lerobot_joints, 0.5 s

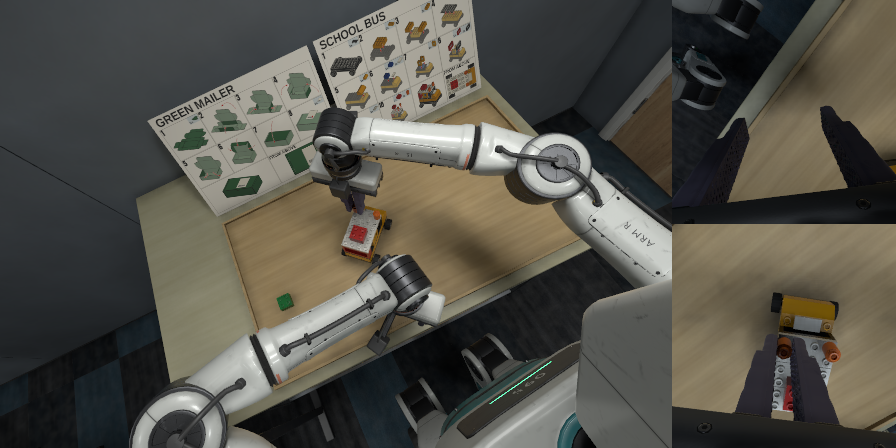R joints 104 -7 -102 40 -70 92 97, 570 16 136, 0 0 -100, -78 -63 0, 14. L joints 118 23 -108 121 110 -72 39, 329 60 93, 0 0 -100, 78 63 0, 73. Torso joints 282. Base. Camera 240 125 811, 42 -7 -90, -50 -85 -17
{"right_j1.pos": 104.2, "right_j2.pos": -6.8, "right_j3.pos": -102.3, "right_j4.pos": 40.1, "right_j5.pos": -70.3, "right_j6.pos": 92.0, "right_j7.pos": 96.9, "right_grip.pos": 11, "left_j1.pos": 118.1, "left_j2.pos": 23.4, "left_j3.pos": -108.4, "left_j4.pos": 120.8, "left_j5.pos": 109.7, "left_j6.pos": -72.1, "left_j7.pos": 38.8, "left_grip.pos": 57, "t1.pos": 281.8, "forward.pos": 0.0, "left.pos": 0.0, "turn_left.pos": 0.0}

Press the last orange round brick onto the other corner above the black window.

{"right_j1.pos": 103.6, "right_j2.pos": -6.5, "right_j3.pos": -102.5, "right_j4.pos": 40.7, "right_j5.pos": -70.6, "right_j6.pos": 91.3, "right_j7.pos": 97.1, "right_grip.pos": 0, "left_j1.pos": 118.1, "left_j2.pos": 23.4, "left_j3.pos": -108.4, "left_j4.pos": 120.8, "left_j5.pos": 109.7, "left_j6.pos": -72.1, "left_j7.pos": 38.7, "left_grip.pos": 57, "t1.pos": 281.8, "forward.pos": 0.0, "left.pos": 0.0, "turn_left.pos": 0.0}
